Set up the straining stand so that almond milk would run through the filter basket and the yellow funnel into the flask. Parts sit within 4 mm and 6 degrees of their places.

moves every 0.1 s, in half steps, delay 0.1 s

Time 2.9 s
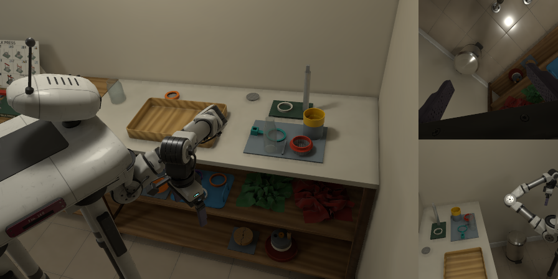C539 R460701420500600500439500579110e478682499

hold
R500494500
R500480500e500480500
R500464500e500464500
R500456500e500454500
R500458500e500458500
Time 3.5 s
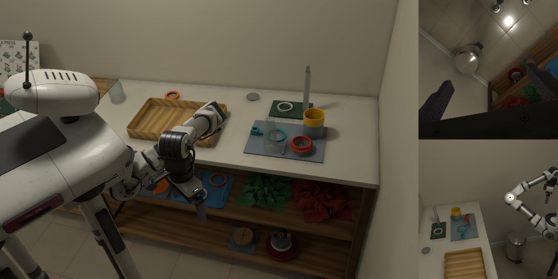C539 R460694420500600500439500579110e478675499

R500468500e501466501
R500484500
hold
hold
hold
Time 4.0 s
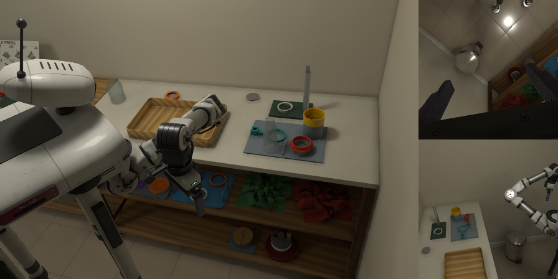C539 R460690420500600500439500579110e478671499

hold
R500500500 B503500499
B511499495
B523499490
B536498485
B547497481
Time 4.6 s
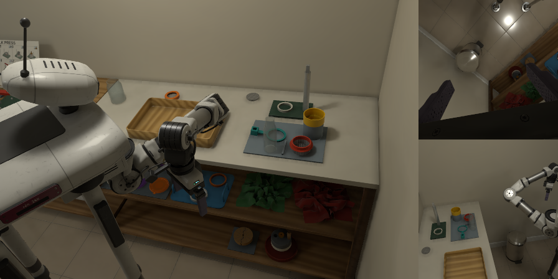C539 R464690421500600500440500580110e487671501

B555496477
B562495474
B566495472
B567495472
B566495472
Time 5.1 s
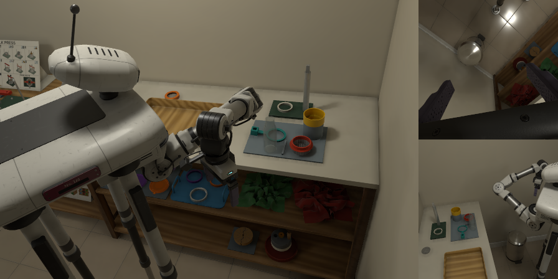C539 R489690428500600500447500585110e520671506

B563495474
B558495476
B549496479
B539497483
B528499488
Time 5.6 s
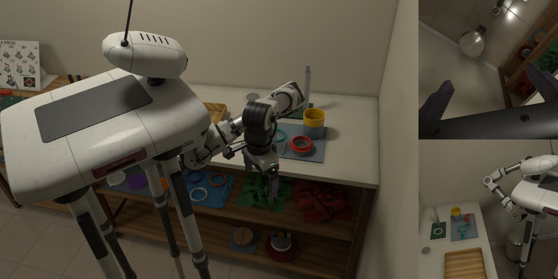C539 R515690432500600500455500589110e549671507

B516499493
hold
hold
hold
hold
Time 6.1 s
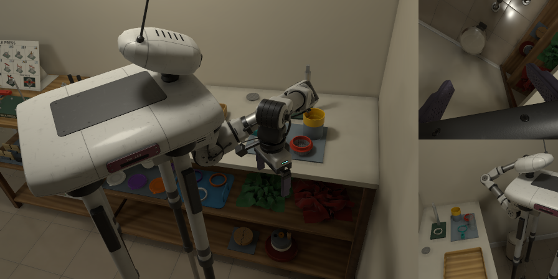C539 R519690432500600500457500590110e553671507

hold
hold
hold
hold
hold
R500502517499492501460e489490534
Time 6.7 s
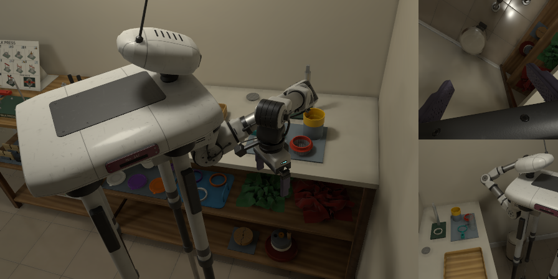C539 R519690433500600500457500590110e554671507

R500506537497484506500e474480572
R500508559496474507500e458478605
R502512572494468509500e453494616
R502512581493464510500
R502512583490462510500
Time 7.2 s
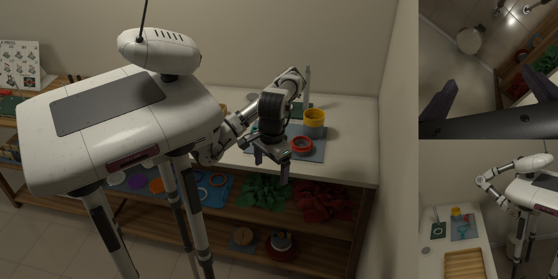C539 R519692446495600496439500580083e544669532

R504514585492462509500e432528618
R504514585492462509500e412520618
R502512583492462509500e393516614
R504514582490462507500e392530601
R505514583490462507500e389538590
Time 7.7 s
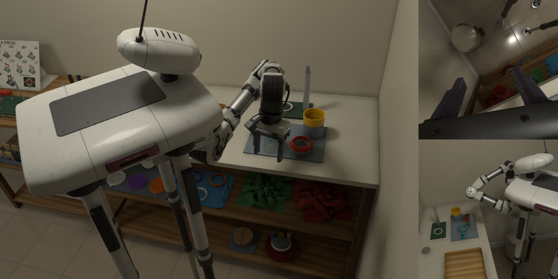C539 R520696467490598485416500554070e521677561

R505512583489462506500e378538582
R505512583490462504500e379542569
R505512583490462504500e372538556
R508514583489462503500e367538544
R508514583487462502500e374544531
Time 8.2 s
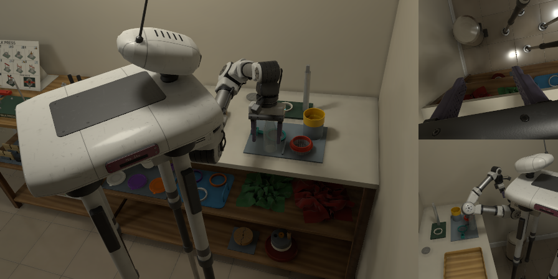C539 R522699489493596472402500522070e488688578

R506512585489462500500e371536519
R508512586489462500500e377532508
R508514586489462500500e388534500
R508514583490462499500e391522491
R509512585490462499500e398520487
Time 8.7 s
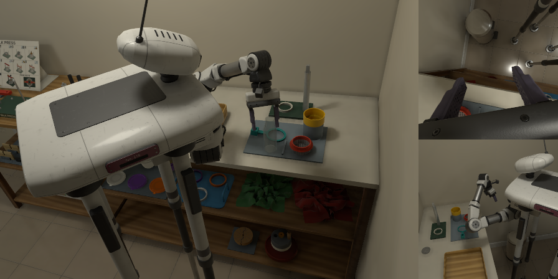C539 R524703511505592460401500488070e457697580

R506512585489462497500
R508512586490462496500
R511514586490462496500
R511514586491462494500
R511512586490462493500
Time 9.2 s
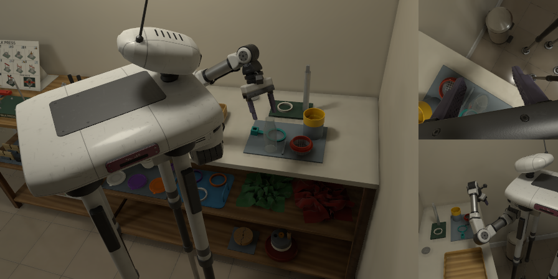C539 R527706533522587455411499455070e440707576

R509512588490462493500
R508514586490462493500
R509520579493462493500
R508528569494464492500
R506538545496472493500e466534478
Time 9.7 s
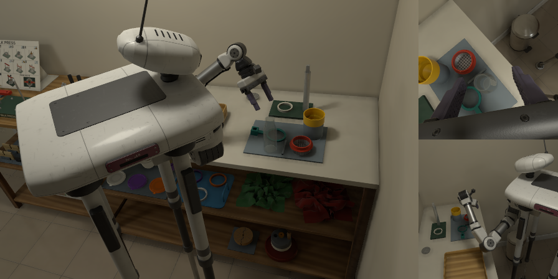C539 R530710555542581459431499427070e431717571

R504542521497482494500e477534480
R503530506499490499500e489522489
hold
hold
hold
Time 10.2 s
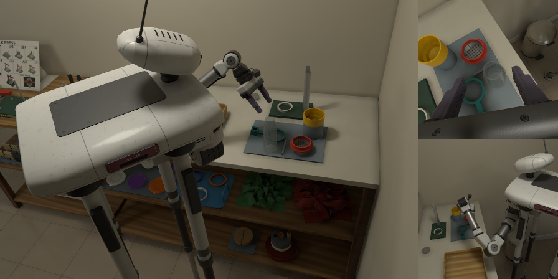C539 R531717559549579463440499420070e427722568

R507518490
R517536480
R521542479
R517534480
R510520487
